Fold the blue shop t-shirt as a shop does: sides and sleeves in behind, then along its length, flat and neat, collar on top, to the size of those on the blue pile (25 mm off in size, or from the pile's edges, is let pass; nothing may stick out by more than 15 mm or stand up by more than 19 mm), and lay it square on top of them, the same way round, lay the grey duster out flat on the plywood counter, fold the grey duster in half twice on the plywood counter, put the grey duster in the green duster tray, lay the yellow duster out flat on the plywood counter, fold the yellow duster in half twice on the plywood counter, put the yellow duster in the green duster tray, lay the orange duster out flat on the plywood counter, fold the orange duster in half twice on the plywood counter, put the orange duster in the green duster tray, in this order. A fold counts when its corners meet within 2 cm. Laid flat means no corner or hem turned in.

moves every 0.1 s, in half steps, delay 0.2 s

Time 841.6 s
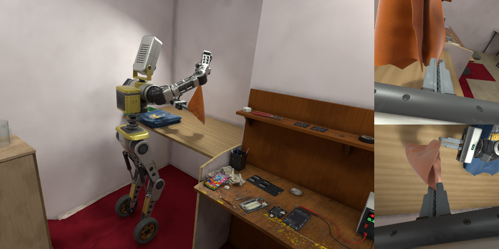C519 R528562693486598513412482544002e524544624 L508615688564512424424500435002e404617749

hold
hold
hold
hold
hold
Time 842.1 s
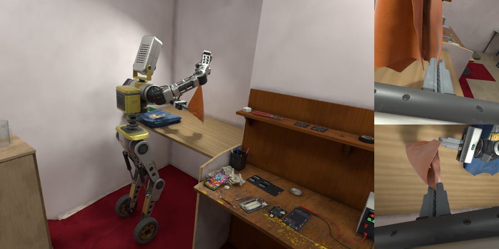C519 R528563693486598513412482544002e524544624 L508615688564512424424500436002e404617749

hold
R500504500499512502500 L490494511507500505500
R502506501499524504500 L482486521512498508500
R504508501498528506500 L480482527513498511500
R506508502496526505500 L482482527512500513500
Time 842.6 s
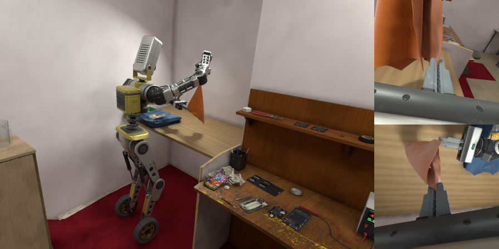C519 R528563693486598513414482547002e524544624 L507614688564514424424500435002e403616750

R508508503496526505500 L485484531512500513500
R507508505496528505500e499496497 L487482531513498511500
R507508505496530505500 L487482531515498512500
R507506505498528506500 L489482530515498512500e496454518
R509508505498528506500 L491484531512498513500e497458516
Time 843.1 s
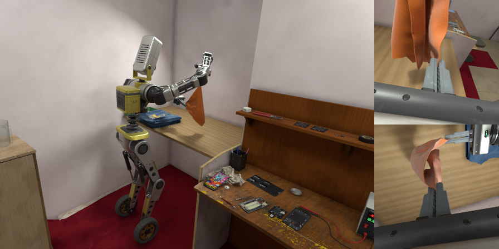C519 R530565694485598514430480568002e524544624 L503609696563530428425500434002e400604757

R509510505496528505500 L491482531512500513500e500462513
R508510507496528505500 L493482531513500511500
R508508507499528504500 L495482532513498511500
R510508508499528504500 L495482532516496510500
R512510508501528503500 L496480535518496509500
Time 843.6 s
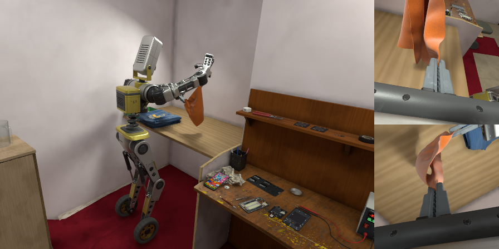C519 R532567696484598515452479585002e524545624 L500605705559546434425500434002e400593761

R511510510504528501500 L499478538520498509500
R513510511504528501500 L502478541520498509500
R517510512503528503500 L504478542520496509500
R516512514501528503500e500498500 L504478542520496509500
R518512515502528501500 L508478543521496507500
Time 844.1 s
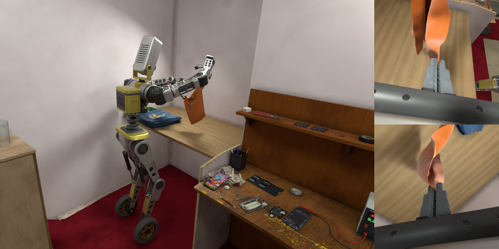C519 R535570698486597521476477594002e525546623 L500599715556561444427505432002e401584762

R517510517504528501500 L510480544521496507500
R517512517504528501500 L512480543520496509500
R517512517504528501500 L513482541520498509500
R517512517503528503500 L514486539521498507500
R518512515503528503500 L517488536521496507500
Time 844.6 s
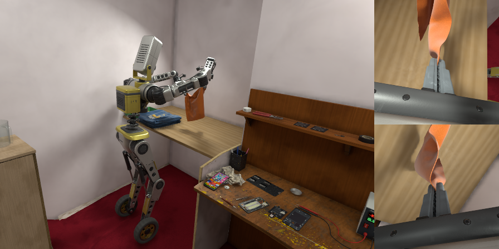C519 R540573702491596526502474597002e525547624 L502593726552575459429512431002e406575761

R517512517504524499500 L518490534520494505500
R517514517507522498500 L518492532518494502500e515474493
R516514516507520498500 L518492532516494502500
R517514517506518500500 L520492533516494502500
R519514517509518499500e503502497 L521494531516494502500
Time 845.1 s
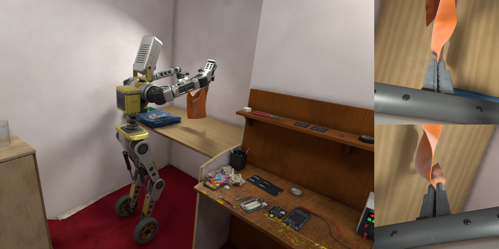C519 R544577707497595531525470592002e526549625 L507590736549584476430521432002e412568759

R519516517509520499500e503500497 L521494531516494502500
R517512517509520499500 L520494528516494502500
R517514519507518498500 L520494528518494502500
R517514519507518498500 L522496529518494502500
R517514519507520498500 L520498526517494500500
